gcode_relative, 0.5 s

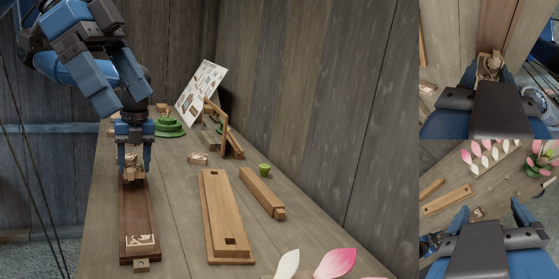R 439 -280 329, 56 -10 -82, -17 -98 0, 94. L 374 81 72, 0 1 -100, -96 -28 0, 51. Base. Camera 543 -712 423, 2 95 -31, 100 0 8

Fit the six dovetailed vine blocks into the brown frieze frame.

T2 G91 G1 X0.0 Y-1.8 Z-8.1 A-0.3 B0.2 C-0.4 S41.2
